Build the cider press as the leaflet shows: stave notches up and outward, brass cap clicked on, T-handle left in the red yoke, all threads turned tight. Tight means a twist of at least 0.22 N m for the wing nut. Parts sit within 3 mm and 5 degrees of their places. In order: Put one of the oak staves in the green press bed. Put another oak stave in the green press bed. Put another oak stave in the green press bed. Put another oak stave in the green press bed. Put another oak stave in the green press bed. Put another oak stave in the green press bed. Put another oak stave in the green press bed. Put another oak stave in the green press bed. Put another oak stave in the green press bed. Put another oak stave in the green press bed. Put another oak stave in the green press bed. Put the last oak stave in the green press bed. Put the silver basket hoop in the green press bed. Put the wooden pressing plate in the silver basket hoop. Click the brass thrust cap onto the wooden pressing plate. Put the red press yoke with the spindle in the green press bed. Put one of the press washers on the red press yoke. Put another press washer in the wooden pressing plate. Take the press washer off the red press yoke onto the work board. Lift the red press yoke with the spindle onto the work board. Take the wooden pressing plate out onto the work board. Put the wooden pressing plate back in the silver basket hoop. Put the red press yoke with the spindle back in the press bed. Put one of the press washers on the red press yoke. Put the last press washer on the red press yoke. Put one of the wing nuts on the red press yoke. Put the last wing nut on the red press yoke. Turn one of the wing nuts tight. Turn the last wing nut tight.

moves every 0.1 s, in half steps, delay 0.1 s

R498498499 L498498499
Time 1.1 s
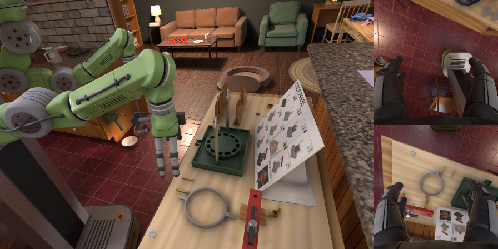C536 R476603360500600500502500600126t518426647i518574647m482574647r482426647e400556355 L424610485500600500497500400126t518574647i518426647m482426647r482574647e358575456

R490500487500504500500
R482502466500510500500
R468506434500520500500
R454510401500528500500
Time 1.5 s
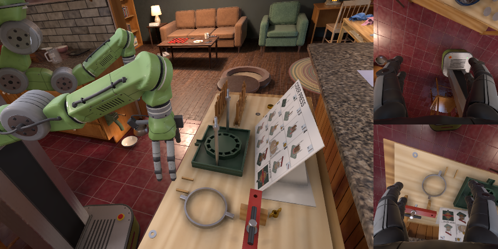C536 R474603356500600500507500600126t518426647i518574647m482574647r482426647e399557353 L424610485500600500497500400126t518574647i518426647m482426647r482574647e358575456

R445514382500534500500
R441514376500538500500
R440514373499538502500
R442514374499538502500
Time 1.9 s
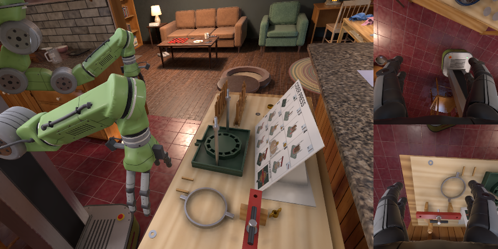C536 R463606333501600500531499595126t518426647i518574647m482574647r482426647e390562344 L424610485500600500497500400126t518574647i518426647m482426647r482574647e358575456

R443514377499538502500
R442512378499538502500e470508458
R449512397499532502500e476504465
R462510422499524502500e485504474
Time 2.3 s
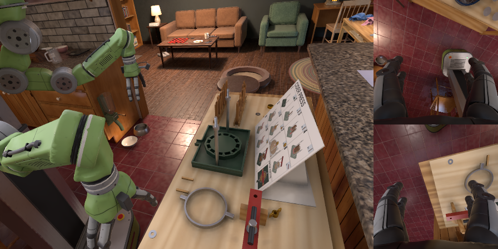C536 R451609308500600501555499584126t518426647i518574647m482574647r482426647e382566336 L424610485500600500497500400126t518574647i518426647m482426647r482574647e358575456

R476504455497514501500e494504484
Re498500495
R496498498
hold
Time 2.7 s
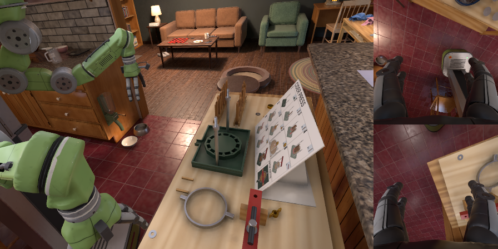C536 R447610300500600500562500579126t518426647i518574647m482574647r482426647e380566332 L424610485500600501497501400126t518574647i518426647m482426647r482574647e358575456

L497500501
hold
hold
hold
R497498501
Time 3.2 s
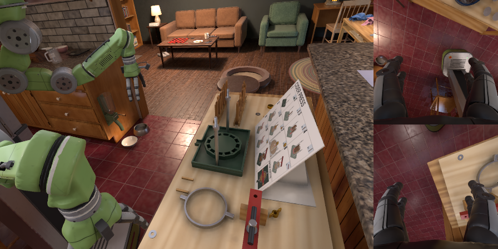C536 R447610300500600500562500579126t518426647i518574647m482574647r482426647e380566332 L424610485500600501497501400126t518574647i518426647m482426647r482574647e358575456

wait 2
Lt500499500i500501500m500501500r500499500
Lt500494500i500506500m500506500r500494500
L498496499t500488500i500512500m500512500r500488500
Lt500489500i500511500m500511500r500489500
L497498501t500491500i500511500m500511500r500489500
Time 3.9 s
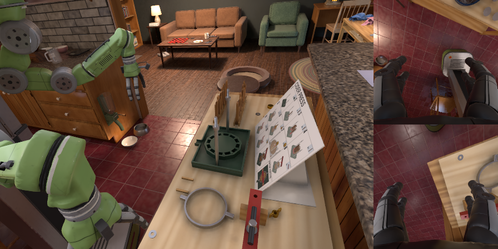C536 R447610300500600500562500579126t518426647i518574647m482574647r482426647e380566332 L424610485500600501497500400113t518565647i518435647m482435647r482565647e358575456

Lt500494500i500511500m500511500r500489500
Lt500495500i500511500m500511500r500489500
Lt500495500i500511500m500511500r500489500
Lt500493500i500511500m500511500r500489500
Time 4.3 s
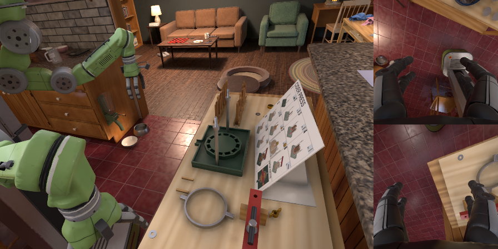C536 R447610300500600500562500579126t518426647i518574647m482574647r482426647e380566332 L424610485500600500497500400091t518556647i518449647m482449647r482551647e358574456

Lt500492500i500511500m500511500r500489500
L496500500t500492500i500511500m500511500r500489500
Lt500491500i500512500m500512500r500488500
Lt500491500i500505500m500505500r500495500
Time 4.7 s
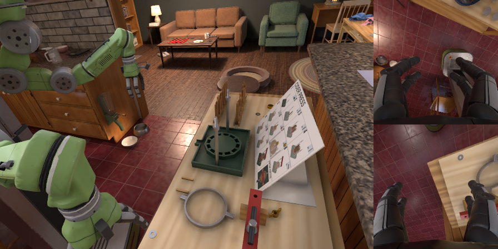C536 R447610300500600500562500579126t518426647i518574647m482574647r482426647e380566332 L423610485500600501497500400068t518546647i518462647m482462647r482538647e358574456

Lt500492500i500505500m500505500r500495500
Lt500489500
Lt500493498i500513497m500513497r500487497 B501501499
Lt500499500i500502500m500502500r500499500 B503506497
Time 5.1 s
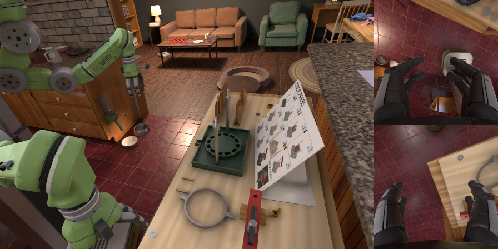C536 R447610300500600500562500579126t518426647i518574647m482574647r482426647e380566332 L423610485500600500497500400049t518534647i518468647m482468647r482532647e358575456

Lt500497500i500502500m500502500r500498500 B508514494
L500500504t500498501i500495501m500495501r500505501 B513523490
Lt500498500 B517530486
R502496510500500500500 B521537482
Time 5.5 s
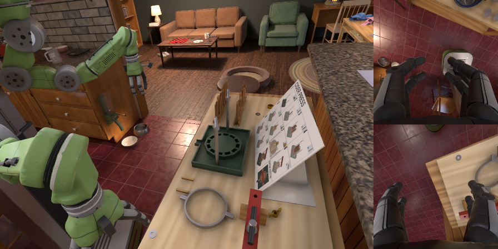C536 R448610303500600500563500577126t518426647i518574647m482574647r482426647e382566336 L428609489500600501495501400043t518531647i518471646m482471646r482529646e362575460

Lr500501500 B525544479
B529550477
B532554474
B534558472
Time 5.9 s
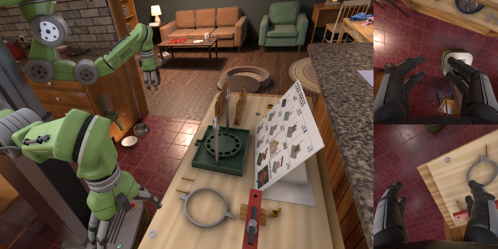C536 R454610314500600500568500574126t518426647i518574647m482574647r482426647e388566350 L445610501500600501489501401045t518531647i518469647m482469647r482531647e375574475

B536561471
B537563470
B538564469
B538564469
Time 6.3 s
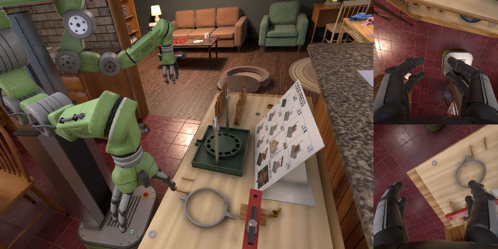C536 R462610328500600500574500568126t518426647i518574647m482574647r482426647e399566368 L469610515500600501481501402045t518531647i518469647m482469647r482531647e397574494

B537563470
R498500499 B536561472
B534558473
B531553474
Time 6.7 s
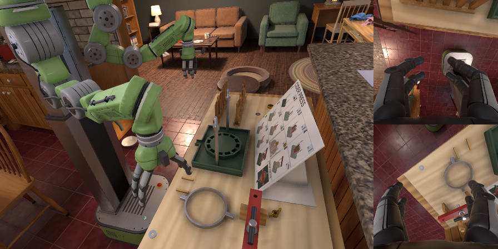C536 R472610342500600500579500561126t518426647i518574647m482574647r482426647e412566387 L494610527500600500473500404045t518531647i518469647m482469647r482531647e421574512

B528548476
B525543480
B521536483
B516529486
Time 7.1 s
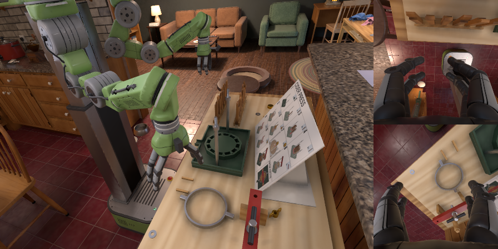C536 R480609351500600500583500556126t518426647i518574647m482574647r482426647e424566401 L514610535500600500467500406045t518531647i518469647m482469647r482531647e440574525

B512521490
B507513494
hold
hold
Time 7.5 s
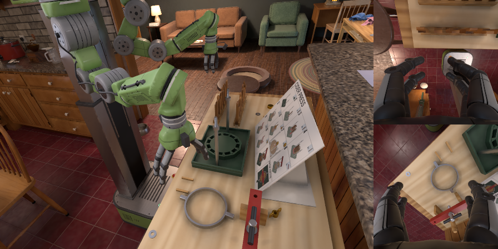C536 R483609355500600500584500554126t518426647i518574647m482574647r482426647e429566407 L522610538500600500464500407045t518531647i518469647m482469647r482531647e450574531

hold
hold
hold
hold
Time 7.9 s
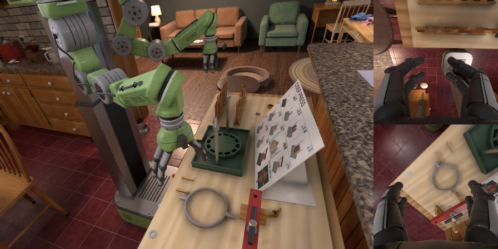C536 R482610354500600500584500554126t518426647i518574647m482574647r482426647e429566407 L521609537500600501464501407045t518531647i518469647m482469647r482531647e450574531

hold
hold
L496498500
hold
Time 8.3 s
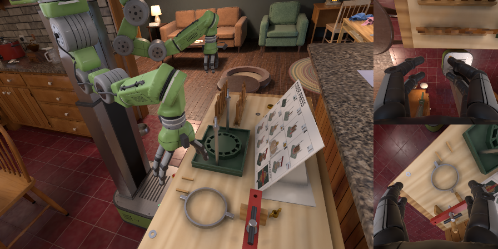C536 R482610354500600500584500554126t518426647i518574647m482574647r482426647e429566407 L522610537500600501464500407045t518531647i518469647m482469647r482531647e450574531

hold
L502500496500510500500
L505500489500528500500
L508500477500554500500
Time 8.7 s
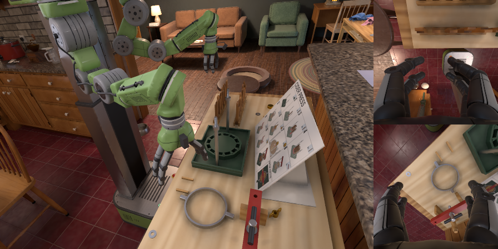C536 R482610354500600500584500554126t518426647i518574647m482574647r482426647e429566407 L522610536500600501460501408045t518531647i518469647m482469647r482531647e450574531

L513500466500578500500
L517500457500594500500
L518502455498602499500
L518500455498604499500
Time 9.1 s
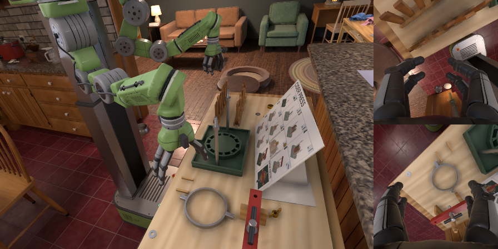C536 R482610354500600500584500554126t518426647i518574647m482574647r482426647e429566407 L525610529500600501417500444045t518531647i518469647m482469647r482531647e453575530

L518500455498604499500
L518500453499604497500
L518502453499604497500
L518500455500604500500
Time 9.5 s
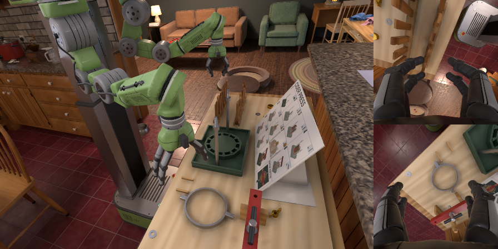C536 R482610354500600500584500554126t518426647i518574647m482574647r482426647e429566407 L529610519501600500401501515045t518531647i518469647m482469647r482531647e457576527

L518500455500604500500
L518500453498604499500
L518502455498604499500
Re503502499 L518500455498604499500e522490484
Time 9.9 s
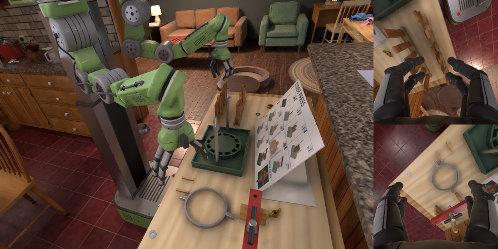C536 R482610354500600500584500554126t518426647i518574647m482574647r482426647e429566407 L533611510500600500437500577045t518531647i518469647m482469647r482531647e462576524

Re503504499 L518500455500604500500e521482483
L519500456499604497500
L518502455499604497500
L518500455499604497500
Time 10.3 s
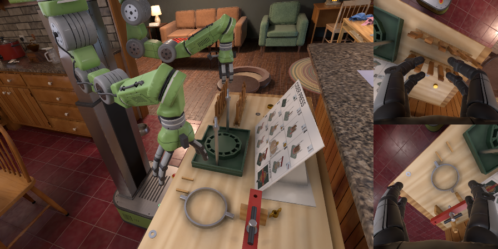C536 R482610354500600500584500554126t518426647i518574647m482574647r482426647e429566407 L537611500500600500505500600045t518531647i518469647m482469647r482531647e467574521

L518500455501604498500
L518500455501604498500
L518500455500604500500
L518500455498604499500
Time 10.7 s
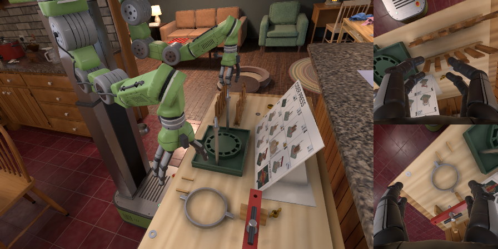C536 R482610354500600500584500554126t518426647i518574647m482574647r482426647e429567407 L541612490500600500571500570045t518531647i518469647m482469647r482531647e473577516

L518500455498604499500
L518500455499602497500
L518498455499600497500
L514498463499586497500
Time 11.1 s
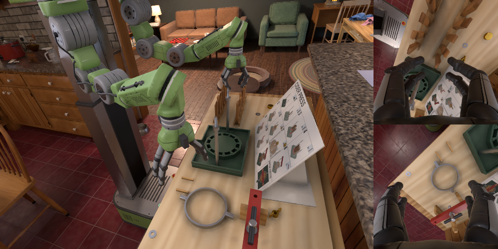C536 R482610354500600500584500554126t518426647i518574647m482574647r482426647e429567407 L545612481500600500600500505045t518531647i518469647m482469647r482531647e479577511

L509498474498564499500
L504498486498538499500
hold
hold
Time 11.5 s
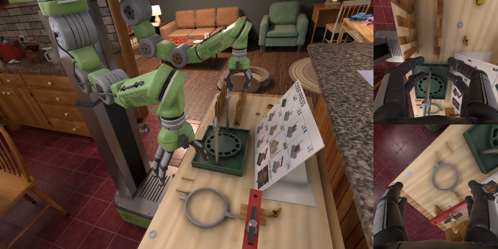C536 R482610354500600500584500554126t518426647i518574647m482574647r482426647e429567407 L547612475500600500594500465045t518531647i518469647m482469647r482531647e482577507

hold
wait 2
L498500504
hold
hold
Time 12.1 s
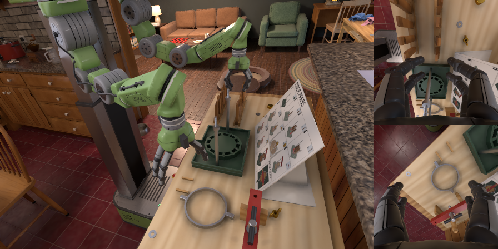C536 R482610354500600500584500554126t518426647i518574647m482574647r482426647e429566407 L547612476500600500594500465045t518531647i518469647m482469647r482531647e482577507

hold
L502522505e499508502
Re503498499 L508552508501502498500e498524504
L510590511
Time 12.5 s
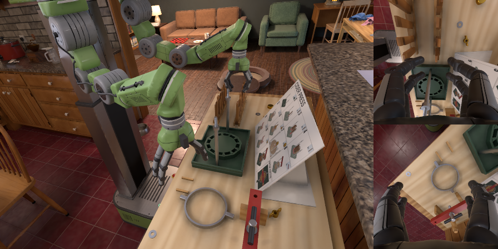C536 R482610354500600500584500554126t518426647i518574647m482574647r482426647e429567407 L547615476500600500594500465045t518531647i518469647m482469647r482531647e482578507

L511608509
L506598507
L502574505
L499536502
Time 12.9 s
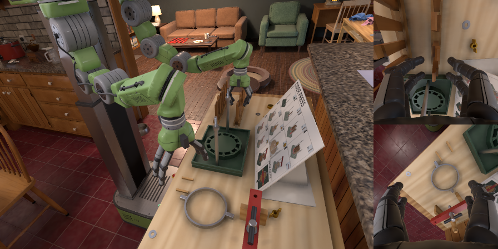C536 R482610354500600500584500554126t518426647i518574647m482574647r482426647e429566407 L549635477499600500593501465045t518531647i518469647m482469647r482531647e481587508

L497512503
hold
hold
hold
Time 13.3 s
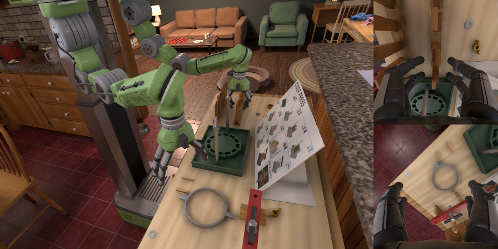C536 R482610354500600500584500554126t518426647i518574647m482574647r482426647e429566407 L549638478500600500594500465045t518531647i518469647m482469647r482531647e480589509

hold
L500498500
hold
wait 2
Lm500510501r500490501
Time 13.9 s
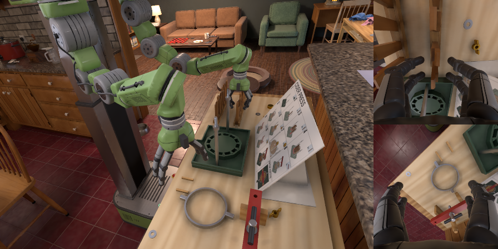C536 R482610354500600500584500554126t518426647i518574647m482574647r482426647e429566407 L550638477500600500594500465045t518531647i518469647m482469647r482531647e480589509

Lm500513500r500487500
Lm500514499r500486499
Lm500515498r500486498
Lm500514497r500486497
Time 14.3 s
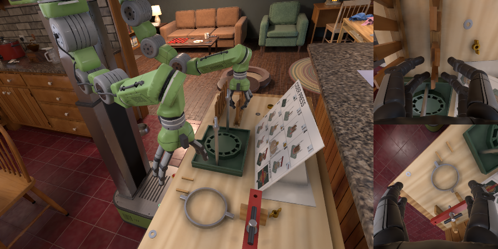C536 R482610354500600500584500554126t518426647i518574647m482574647r482426647e429566407 L550638477500600500594500465045t518531647i518469647m482482647r482518647e480589509

Lm500513497r500487497
Lm500515495r500485495
Lm500515494
Lm500515494
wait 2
L499476502
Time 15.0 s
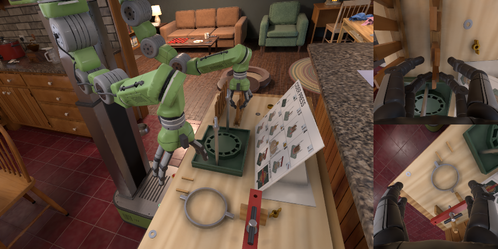C536 R482610354500600500584500554126t518426647i518574647m482574647r482426647e429566407 L550638477500600500594500465045t518531647i518469647m482488647r482513647e480589509

L498450499
L501426487
L499416471
L503412443500502500500
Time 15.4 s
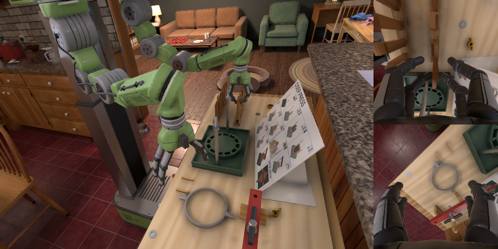C536 R482610354500600500584500554126t518426647i518574647m482574647r482426647e429566407 L550628476501600500594499465045t518531647i518469647m482488647r482513647e481586508

L505414415
L503424394
L497434387499502502500
L488444383
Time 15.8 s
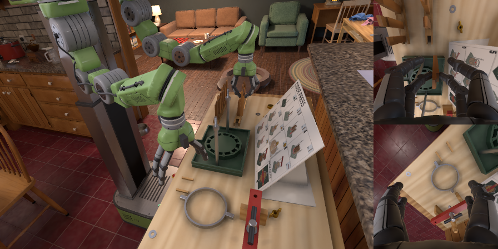C536 R482610354500600500584500554126t518426647i518574647m482574647r482426647e429566407 L551612457501600500593500464045t518531647i518469647m482488647r482513647e487573498

L475452382
L459460386498498499500
L448466394
L452474415498496499500
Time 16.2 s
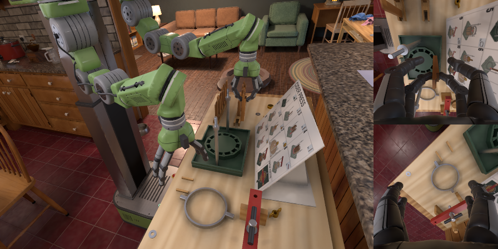C536 R482610354500600500584500554126t518426647i518574647m482574647r482426647e429566407 L545603433500600501593500464045t518531647i518469647m482488647r482513647e489560484

L462482442
L479490473
hold
L498498504
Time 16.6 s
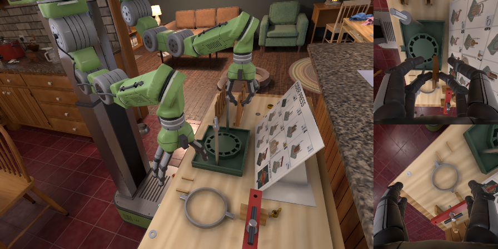C536 R482610354500600500584500554126t518426647i518574647m482574647r482426647e429566407 L538600422500600500594500465045t518531647i518469647m482488647r482513647e486555477

hold
hold
hold
hold
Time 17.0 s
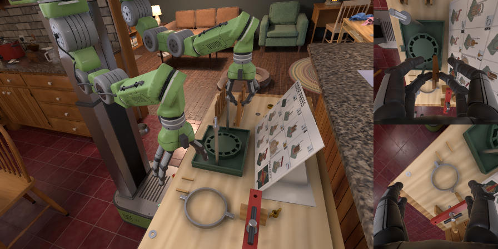C536 R482610354500600500584500554126t518426647i518574647m482574647r482426647e429566407 L538600422500600500594500465045t518531647i518469647m482488647r482513647e486555477

hold
L498498505
hold
L498498505
hold
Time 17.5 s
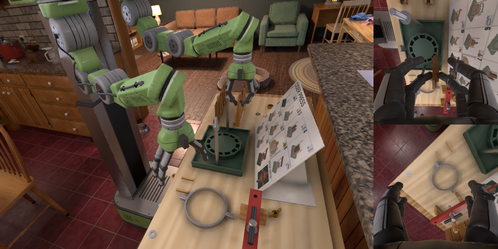C536 R482610354500600500584500554126t518426647i518574647m482574647r482426647e429566407 L538600422500600500594500465045t518531647i518469647m482488647r482513647e486555477

hold
L500522504
L502550505
L502582505
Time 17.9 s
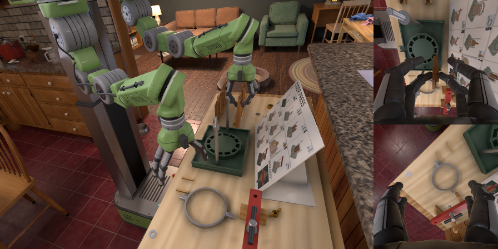C536 R482610354500600500584500554126t518426647i518574647m482574647r482426647e429566407 L539603423500600500594500465045t518531647i518469647m482488647r482513647e486556477

L502596505
L499596506
L498582504
L497562503
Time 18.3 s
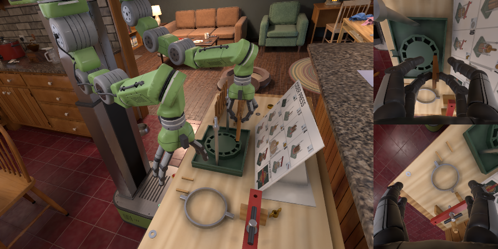C536 R482610354500600500584500554126t518426647i518574647m482574647r482426647e429566407 L539622423499600500594501465045t518531647i518469647m482488647r482513647e485564478

L497546503
L498536504
L498530504
L498518504
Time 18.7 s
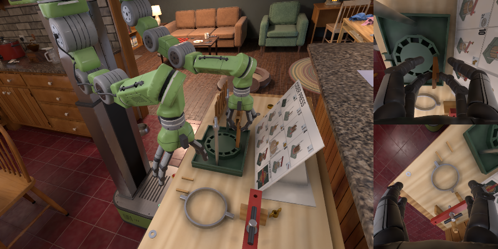C536 R482610354500600500584500554126t518426647i518574647m482574647r482426647e429566407 L539632423500600500594500465045t518531647i518469647m482488647r482513647e485568478

hold
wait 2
Lm500508497r500493497
L499496502m500501500r500499500
Lt500501500i500499500m500499500r500501500
